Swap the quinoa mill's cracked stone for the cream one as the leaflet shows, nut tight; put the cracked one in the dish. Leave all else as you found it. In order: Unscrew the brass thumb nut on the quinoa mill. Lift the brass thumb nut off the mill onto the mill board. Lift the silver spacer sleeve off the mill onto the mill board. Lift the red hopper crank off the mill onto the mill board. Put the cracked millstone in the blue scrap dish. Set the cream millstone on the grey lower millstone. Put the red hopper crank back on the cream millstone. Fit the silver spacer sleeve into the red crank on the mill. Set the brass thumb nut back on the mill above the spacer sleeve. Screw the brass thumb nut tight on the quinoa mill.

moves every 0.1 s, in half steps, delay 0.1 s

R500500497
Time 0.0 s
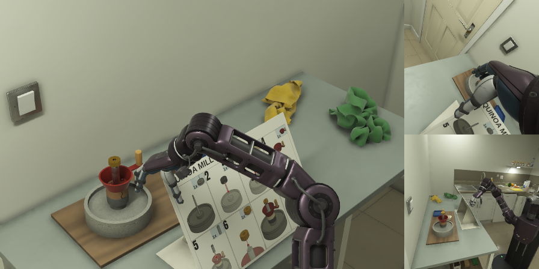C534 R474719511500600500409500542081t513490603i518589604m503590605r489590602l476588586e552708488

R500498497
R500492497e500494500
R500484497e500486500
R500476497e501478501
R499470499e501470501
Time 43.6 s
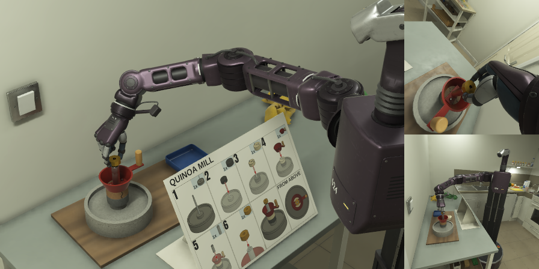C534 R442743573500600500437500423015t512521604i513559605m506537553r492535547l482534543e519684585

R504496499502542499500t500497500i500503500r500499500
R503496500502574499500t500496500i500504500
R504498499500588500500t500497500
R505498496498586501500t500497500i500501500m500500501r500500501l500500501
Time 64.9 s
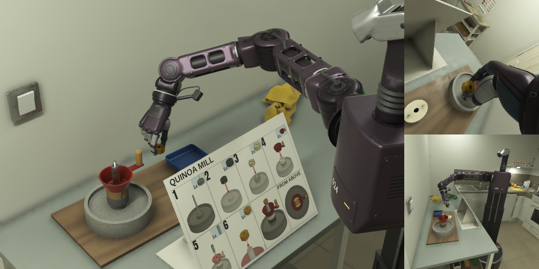C534 R472742585500600500453500411015t513521604i513559605m505537553r492535547l482535542e542678599

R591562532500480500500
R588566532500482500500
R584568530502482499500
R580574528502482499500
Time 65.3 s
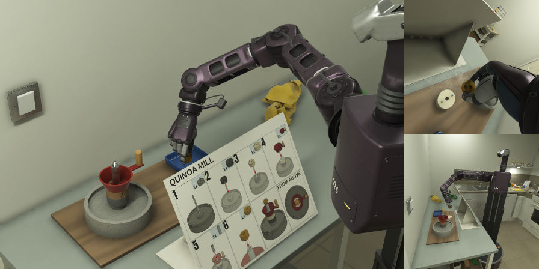C534 R490755591499600500466500406015t513521604i513559605m505537553r492535547l482535542e550677602

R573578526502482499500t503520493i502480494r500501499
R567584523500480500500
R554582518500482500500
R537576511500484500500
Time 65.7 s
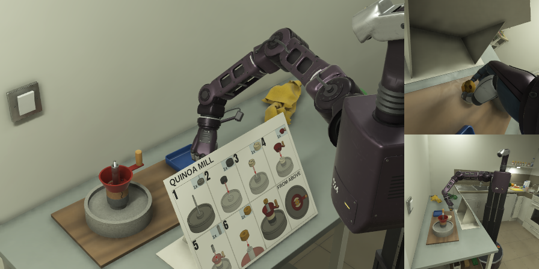C534 R504771597499600500478500403014t515522604i512559605m505537553r492536547l482535542e550680602

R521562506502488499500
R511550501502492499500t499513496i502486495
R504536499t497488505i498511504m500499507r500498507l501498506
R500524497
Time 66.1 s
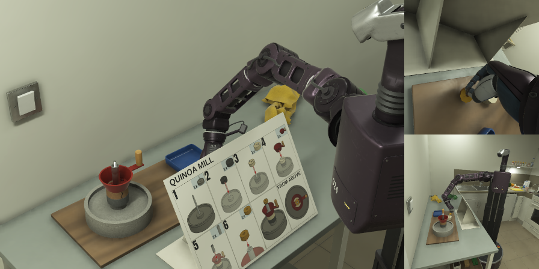C534 R508783598500600499485499401000t515537600i514546602m505537553r492536547l482535542e545688599

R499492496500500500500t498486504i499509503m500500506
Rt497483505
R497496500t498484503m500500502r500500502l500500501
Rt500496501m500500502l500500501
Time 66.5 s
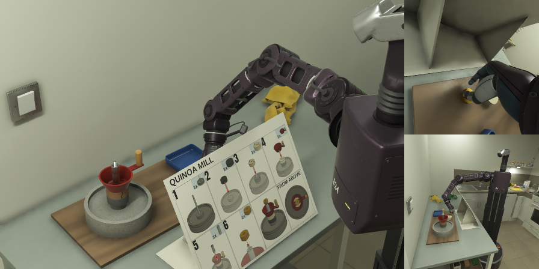C534 R508783598500600500485500401011t513523605i513556606m505537560r492534554l483533548e545689599

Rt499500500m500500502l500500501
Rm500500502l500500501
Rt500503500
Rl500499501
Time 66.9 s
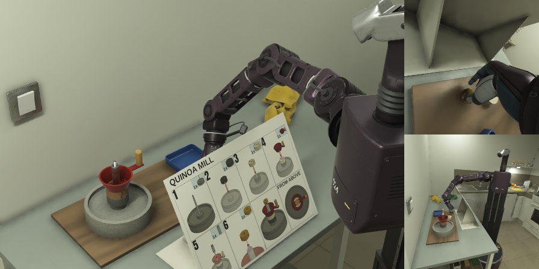C534 R508783598500600500485500401013t512520605i513556606m505536562r492534555l482533549e545689599

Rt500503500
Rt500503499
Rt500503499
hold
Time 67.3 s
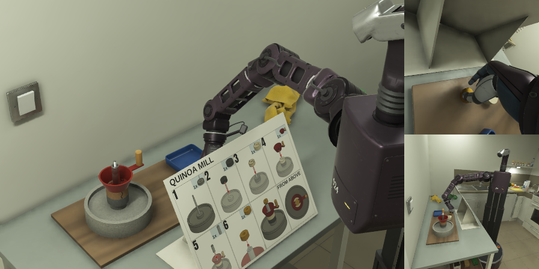C534 R508782598500600500485500401011t512522605i513556606m505536562r492534555l482532550e545689599

hold
R497478497497504500500
R495456497496510498500t500496500i499506500
R483442495495522497500t500494500
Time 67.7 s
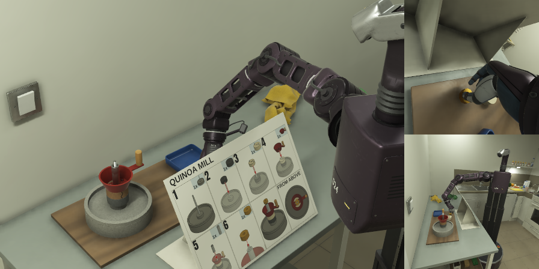C534 R508780598500600499483499401010t512523604i513556606m505536562r492534555l482532550e546688599

R471442493491532495500t500494500i500505500
R460444492489538493500
R454446491489538493500
R451446491489540493500
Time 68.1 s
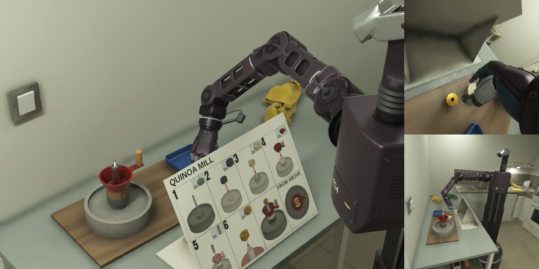C534 R502769597503600493463495407019t512517604i513562606m505536563r492534555l482532550e549682601

R451448491488540494500
R451450491488540494500
R450452489491540495500
R447452489491540495500
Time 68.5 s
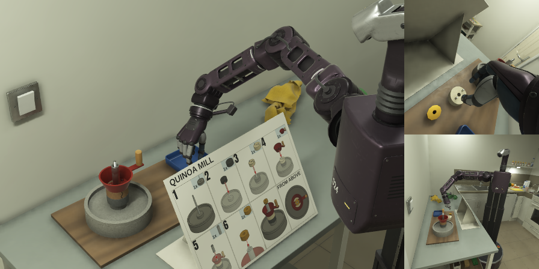C534 R492759595505599484439490421020t512517604i513562606m505536563r492534555l482532550e551679602

R447454489489540493500
R447454489488540494500
R446456487489540493500
R446456487491540495500
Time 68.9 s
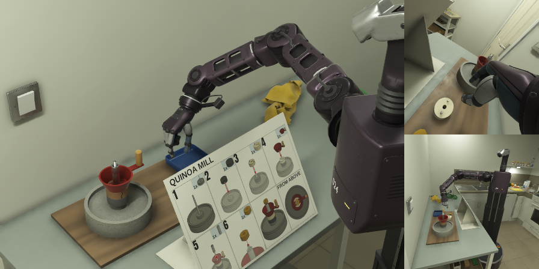C534 R482750593504597476419489442020t512517604i513562606m505536563r492534555l482532550e551677602

R445456486491540495500
R445458486489540496500
R443460484488540494500
R445462483489538493500
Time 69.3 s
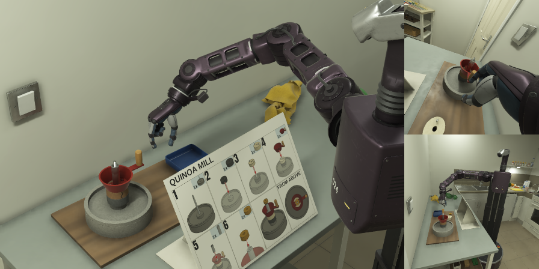C534 R471742591500595469406489466020t512517604i513562606m505536563r492534555l482532550e551676602

R444464481489540493500
R441466481491540495500
R441470478489540493500
R440472477489540493500
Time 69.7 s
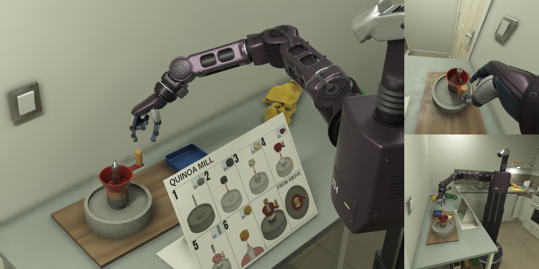C534 R459735587496593463401492493020t512517604i513562606m505536563r492534555l482532550e548677601

R440480474489540493500
R446494472491538495500e464508488
R456508471492534496500e464502488
R471516474493526498500e476504489
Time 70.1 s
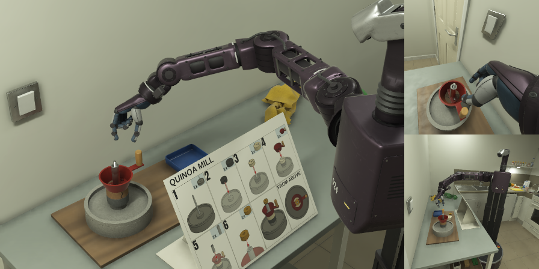C534 R448733583490590458402498519020t512517604i513562606m505536563r492534555l482532550e541679599

R485518481496518498500
R497514490499510498500
hold
R503500497500502500500
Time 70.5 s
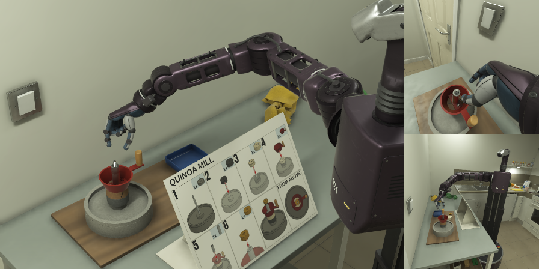C534 R444735580486589457404499530020t512517604i513562606m505536563r492534555l482532550e538680597

hold
hold
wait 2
R501518489
R499538480
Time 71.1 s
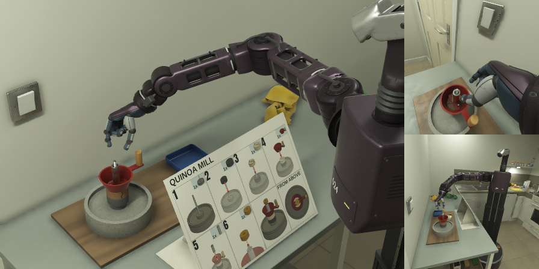C534 R444736580486589457405500530020t512517604i513562606m505536563r492534555l482532550e538680597

R496552473500498500500
R493552472
R495544475
R498534481t501506500i500493499
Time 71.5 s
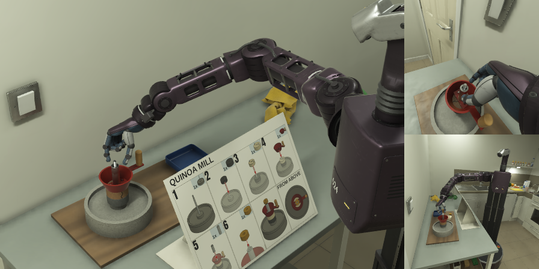C534 R443746575487589457404500529020t512517604i513562606m505536563r492534555l482532550e535683595

R498518488500500500500t500504500i500494499
Rt501507499i501493499m500500499r500500499l500501499
Rt500504500i500496500m500501500r500500501l500501500
Rr500500501
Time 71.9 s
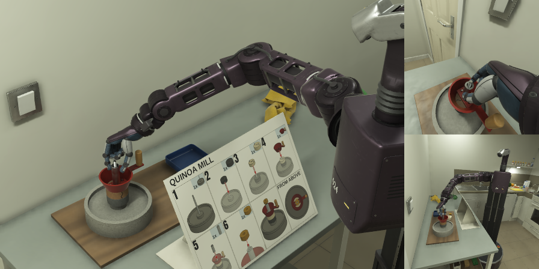C534 R443749574487589457404500529011t513523604i513555605m505536562r492534555l482533550e533685594

Rt499502500i499502500
Rt500503500
Rt500504500l500499500
Rt500504500m500499500
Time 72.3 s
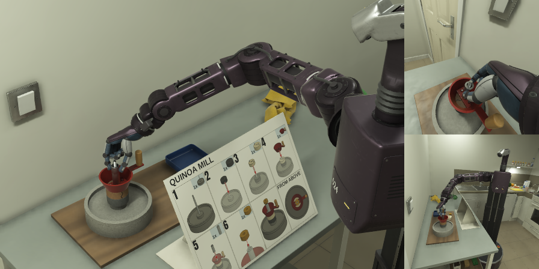C534 R443749574487589457404500529009t513525604i513557605m505537563r492534556l482533550e533685594

Rt500502500i500497500r500500499
Rt500505498i501493499m500499498r500500498l501500498
Ri501494499m500500497r500500497
Rt501506498i501494498m500500497l501500498
Ri501494499m500500497r500500498l500500498
R502498496m500500497r500500498l500500498
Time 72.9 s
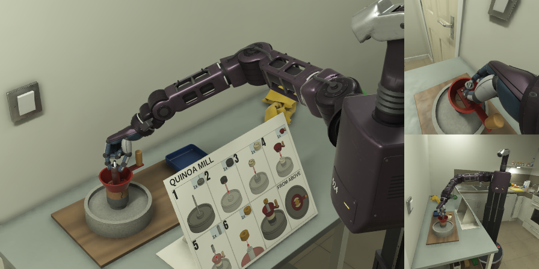C534 R443749574487589457404500529007t513527604i513555605m505536560r492534553l483533548e533685594

Rt500507499r500500498l500500498
Rm500500497r500500498l500501498
Ri500493498r500500498
R500486497t501507498r500501498
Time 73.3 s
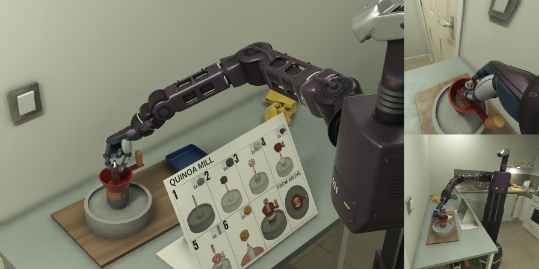C534 R443749574487589457404500529006t512527605i513555605m506537556r492534551l482533545e533685594

R500464497m500501499l500501499
R500442497i501493498m500501499
R502430496t501508497m500501499r500501499l500501499
R503430497t501509497i501492498m500500499
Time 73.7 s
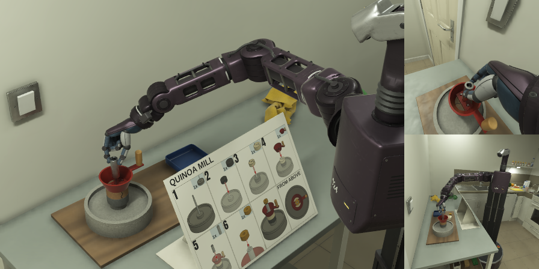C534 R442742574487589457404500529007t513527605i513555605m506537554r492535549l482534544e534683595

R502432496m500500499r500501498l500501499
R514446499500496500500m500500499
R536468499500486500500l500500499
R565494504500476500500
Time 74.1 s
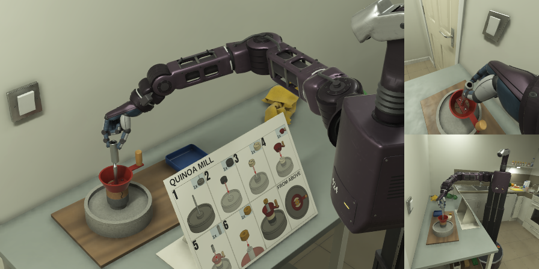C534 R444730573487589457404500528007t513527604i512555605m506538553r492536547l482535543e537680597

R588520506500466500500
R600542509500460500500
R599558507500458500500
R589572505500458500500
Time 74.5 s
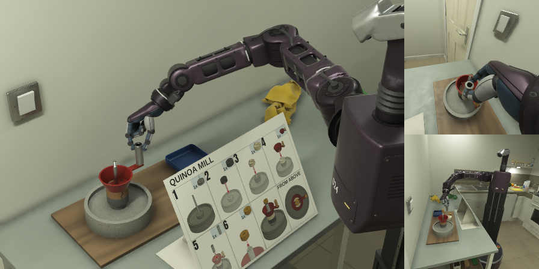C534 R461735575497589455400499505007t513527604i512555605m506538553r492536547l482535543e547677601

R578584504500458500500
R565596504500458497500
R551604502502460499500
R537602501500460500500
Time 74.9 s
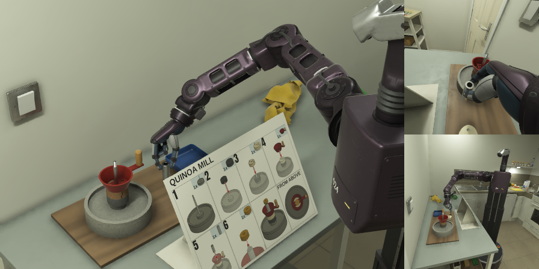C534 R476752576510589456403500477007t513527604i512555605m506538553r492536547l482535543e550677602

R523596499500464500500
R514584499500470500500
R506564498503478500500
R503546497503486500500
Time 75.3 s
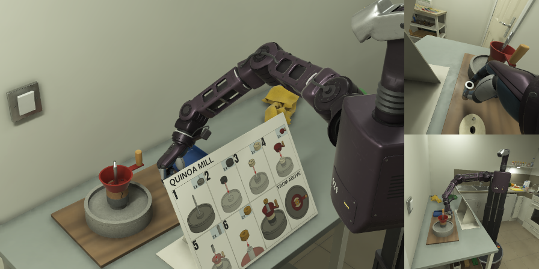C534 R481771577520589459410500456007t513527604i512555605m506538553r492536547l482535543e542688598

R502532499
R503522497500498500500
hold
hold
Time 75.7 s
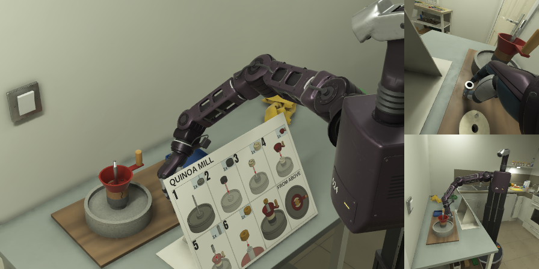C534 R481777577522589460412500452007t513527604i512555605m506538553r492536547l482535543e538694595

hold
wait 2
Rt500504499i501496499
Rt499500500i500499500
Rt500498500i500502500
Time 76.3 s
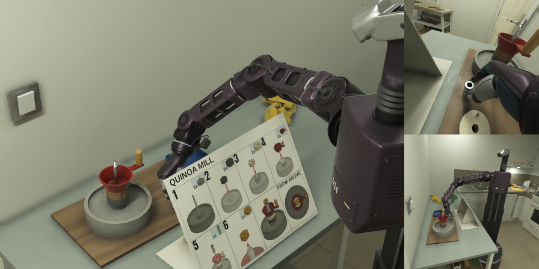C534 R481777577522589461412500452007t513527604i513556605m506538553r492536547l482535543e538695594

R500496500t500496500i500504500
R495478507500502500500t500490500i500509500m500499502r500500501l500500501
R490458513503506500500t500490500i500507500m500500505r500497503l501498503
R488440510504518502500t500493500i500503500m500499506r500498505l500499503
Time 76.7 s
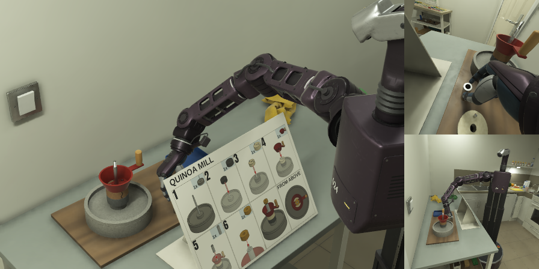C534 R480774578521589461412500452017t512520604i512562605m506537554r492536548l481535543e538694595

R487430503507530502500m500500505r500499503l501498503
R486426496508538504500m500500504r500500502l500499504
R484424493508540504500r500500502
R481426490508540504500m500500502
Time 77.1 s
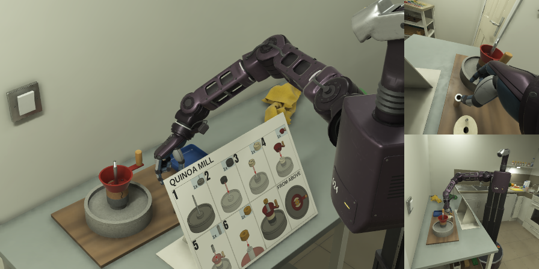C534 R477761579512592462404500471022t512515604i512563605m506537561r492534552l482533548e545683600

R478426489508540504500r500500502l500500501
R477428488508540504500
R477430488507538502500r500500502l501500501
R476430486507538502500
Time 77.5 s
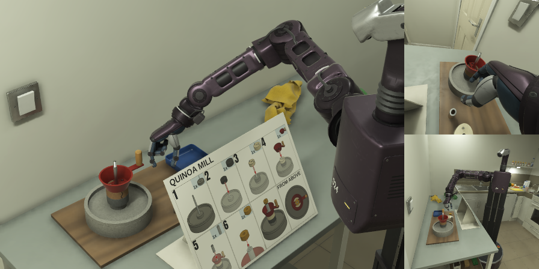C534 R473747578500594466400499497022t512515604i512563605m506537562r492534554l482533549e553675602

R473430486508540504500
R467430485509542505500
R463432483509544505500
R455440483508542504500
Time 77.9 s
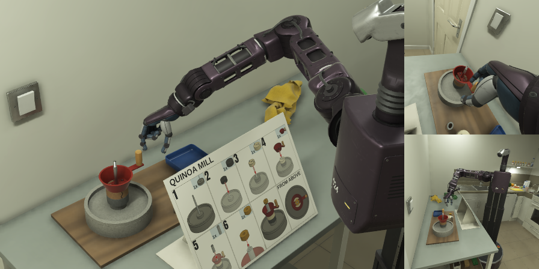C534 R467734576489596473403496524022t512515604i512563605m506537562r492534555l483533550e555672603

R448450483508542504500
R442476483508540504500
R442506483509540505500
R447538486509540505500
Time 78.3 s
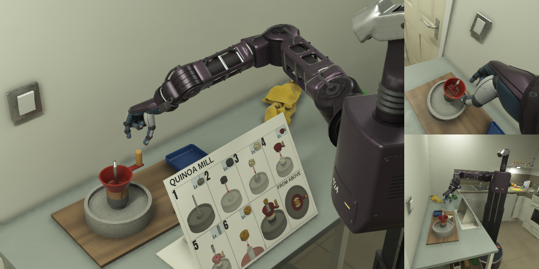C534 R456726573480596482414492549022t512515604i512563605m506537562r492534555l483533550e547676601

R457558489510540502500
R470564491510538502500
R479562494510534502500
R486550496507528502500
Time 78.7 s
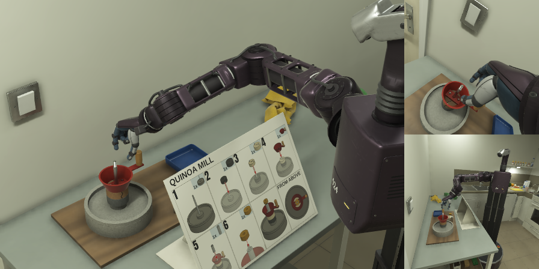C534 R448736572475597494430486570022t512515604i512563605m506537562r492534555l483533550e534686595

R491540495504522502500
R495524497504514502500
hold
R502502499
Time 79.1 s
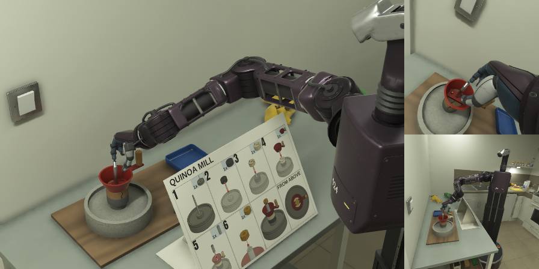C534 R445743572473596500440483578022t512515604i512563605m506537562r492534555l483533550e528692590

hold
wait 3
Rt500499500i500502500
Rt500491501i500512499m499502508r499500503
Rt500474499i502529495m498517527r499504520l500499509
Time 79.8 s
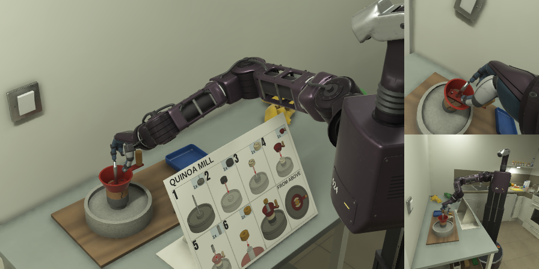C534 R446743572473596501440483578024t512515604i512565605m506537563r492534555l483533550e528693589

Rt499463491i504535490m498549533r497530539l498511530
Rt499465484i505532486m499568518r497566532l494544536
Ri504520488m500552502r498570511l489570511
Rt500490491i502510493r501542496l493557492
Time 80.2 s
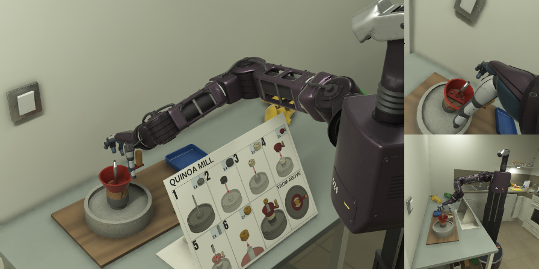C534 R446743572473596501440483578081t512475595i517604594m503593597r488579598l478558588e528693589

Rt501496497m500511496r501518492l498528484
Rr501508495l501509491
R500506497t501504504i500491508m500493507r500492507l503498502
R495526497t500512508i500488509m500488509l502492508
